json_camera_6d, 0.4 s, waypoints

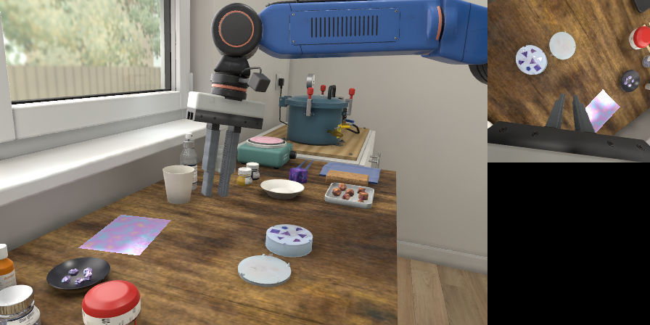R -52 48 673, -15 98 14, -88 -7 -47, 21. Camera 314, 4 -97 -26
{"arm": {"position": [-0.052, 0.048, 0.673], "rotation": [0.446, 0.192, -0.874, -0.883, -0.066, -0.465], "gripper": 0.021}}

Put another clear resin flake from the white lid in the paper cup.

{"arm": {"position": [-0.009, 0.089, 0.606], "rotation": [0.804, 0.183, -0.566, -0.592, 0.154, -0.791], "gripper": 0.021}}
